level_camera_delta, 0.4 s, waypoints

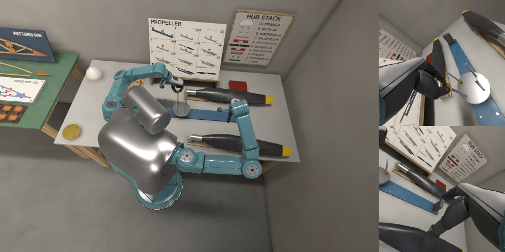R 270 845 545, 0 100 0, 32 0 95, 96, tips 15 -12 123, 21 106 124, 4 106 125. L -39 968 792, 0 100 0, -98 0 -20, 3, tips 16 -34 124, 16 -59 125, 7 -45 63. Base. Camera 1199, 4 88 47, 100 -4 0

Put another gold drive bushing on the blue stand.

R500500500 L500546502489500497497t502489496i501510497m500500500 B500500500
